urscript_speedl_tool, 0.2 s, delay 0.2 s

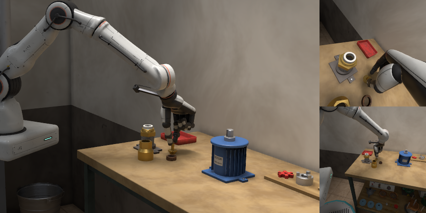R 60 527 1976, 0 100 -1, 52 0 85, 6, tips 22 47 176, 24 87 177, 7 62 104, -14 57 93, -30 56 84. Base. Camera 585, 0 20 98, 100 -2 0

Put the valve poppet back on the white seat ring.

speedl(in_tool([0.002, 0.000, 0.007, 0.00, 0.00, 0.00]), a=5)
rq_move(255)
set_thumb([0.001, 0.014, 0.000])
set_index([0.005, -0.022, -0.001])
set_middle([0.000, 0.000, 0.000])
set_ring([0.000, 0.000, 0.000])
set_little([0.000, 0.000, 0.000])
set_base([0.000, 0.000, 0.00])
